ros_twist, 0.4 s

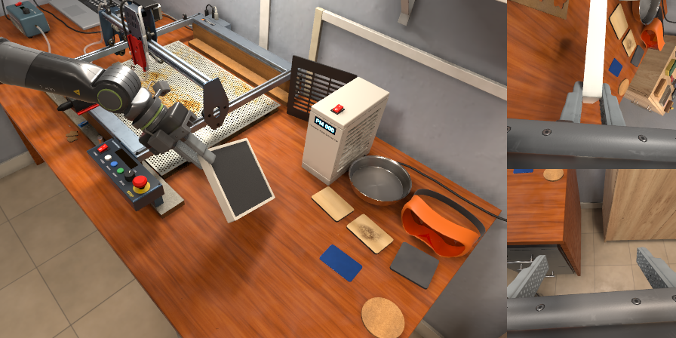R 517 -250 230, 52 51 -68, 73 -68 5, 110. L 374 406 174, 69 -10 -71, 70 -13 70, 19. Camera 477 -111 704, -1 68 -73, 100 3 2

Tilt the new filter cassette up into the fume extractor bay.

right_twist: {linear: {x: 0.000, y: 0.000, z: 0.000}, angular: {x: 0.00, y: 0.00, z: 0.00}}
right_gripper: {position: 0.110}
left_twist: {linear: {x: 0.086, y: 0.143, z: 0.008}, angular: {x: 0.62, y: 0.20, z: -0.23}}
left_gripper: {position: 0.000}
